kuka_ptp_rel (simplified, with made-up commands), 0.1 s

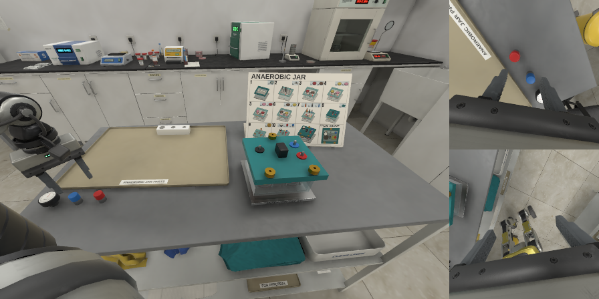R joints 140 57 -100 108 -53 111 -107, 330 -250 359, 0 0 -100, -29 -96 0, 110. L joints 93 125 -93 115 -92 89 -111, 174 550 99, 1 0 -100, -98 18 -1, 58. Torso joints 415. Base. Camera 114 43 450, 68 39 -62, 50 -86 0

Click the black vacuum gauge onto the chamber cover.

R: PTP_REL {A1 -0.41, A2 0.89, A3 -0.75, A4 1.80, A5 -0.63, A6 -1.32, A7 0.22}
L: PTP_REL {A1 2.39, A2 0.85, A3 -3.85, A4 -4.59, A5 -1.79, A6 -1.80, A7 -2.31}
SET_torso({t1 10.2})
